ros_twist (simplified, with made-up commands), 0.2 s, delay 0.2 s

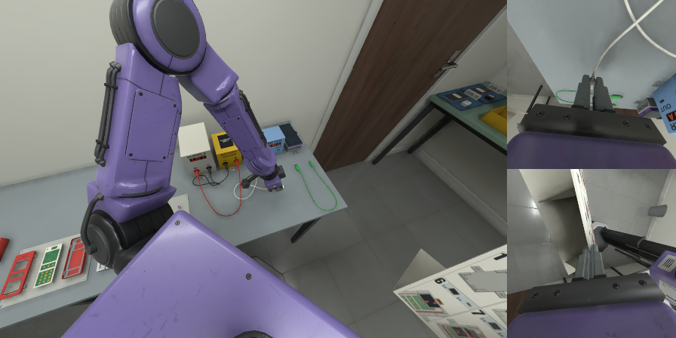R 376 -595 283, -47 17 -87, -81 30 50, 2. L 425 122 70, 25 -27 -93, 74 68 0, 12. Base. Head 32 56. Camera 111 37 652, 47 30 -83, 53 -85 0

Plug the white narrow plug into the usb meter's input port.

right_twist: {linear: {x: 0.000, y: 0.000, z: 0.000}, angular: {x: 0.00, y: 0.00, z: 0.00}}
right_gripper: {position: 0.000}
left_twist: {linear: {x: 0.042, y: 0.020, z: 0.006}, angular: {x: 0.00, y: 0.01, z: 0.71}}
left_gripper: {position: 0.000}
cmd_vel: {linear: {x: 0.000, y: 0.000}, angular: {z: 0.00}}
head: {pan: 0.00, tilt: 0.00}
